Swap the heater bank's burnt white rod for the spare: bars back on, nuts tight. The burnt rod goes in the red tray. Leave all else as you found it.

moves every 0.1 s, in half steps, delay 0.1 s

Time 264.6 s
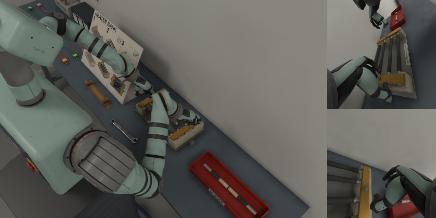C550 R525727413507600505599493512028t513511591i513567592m505536563e489711338 L474731456502600499406502534019t514482591i514439592m506463563e394646481

R523488430512468483500 L434494455499566499500
R523488430511468482500 L443496462497568500500
R524490429512466481500 L451498474497572500500
R523490427513466482500 L458500479497574500500
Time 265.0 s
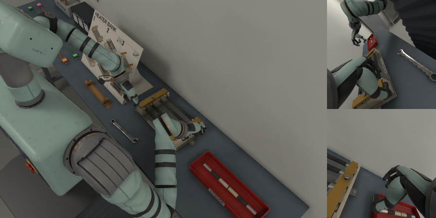C550 R531724398518597517591477536028t513511590i513567592m505536563e501706309 L461731448502600498436503577019t514482591i514439592m506463563e385651481

R524488426513466482500e555414362 L461500481497574500500
R526488425515466481500e546398370 L462500483499574501500
R526488425515466481500e530390382 L462500483499574501500
R526488427515466481500 L462500483499574501500
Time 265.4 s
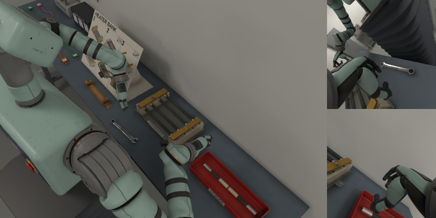C550 R537722382525591533574460554028t513511590i513567592m505536563e511685280 L453731444501600496487504599019t514482591i514439592m506463563e388655480

R526486427515466481500 L461502484500572503500
R524486429515466481500 L460502486500572503500e538496494
R523486430515466481500 L460500486499574501500e541494495
R524488432515466481500 L462512486500570500500
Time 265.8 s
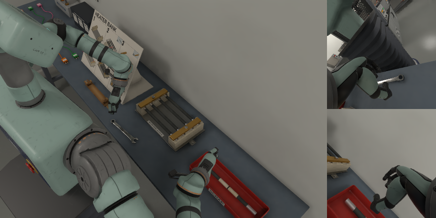C550 R542719369527584548554446565028t513511590i513567592m505536563e508670266 L445732441499600496535504594019t514482591i514439592m506463563e394655479

R525492430512468481500 L467530487501562501500
R522496433509474483500 L475542491501544501500
R518498448509482489500 L487552495500520500500
R511496471507490493500 L497542500
